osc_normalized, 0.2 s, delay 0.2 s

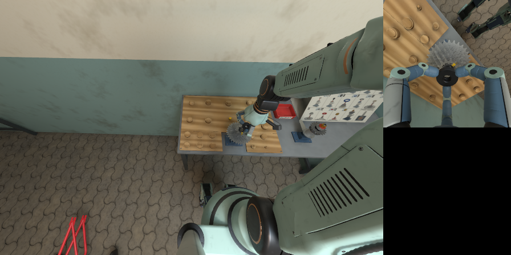R 331 -37 966, 0 -1 -100, -29 96 -1, 34, tips 0 -26 132, 22 12 132, -22 12 132. Base. Camera 36 213 1507, 46 2 -89, 4 -100 0

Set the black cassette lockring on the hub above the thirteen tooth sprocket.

[0.004, 0.004, -0.021, 0.000, 0.000, 0.000, 0.73, 0.000, 0.000, 0.000, 0.000, 0.000, 0.000, 0.000, 0.000, 0.000, 0.000, 0.000, 0.000]
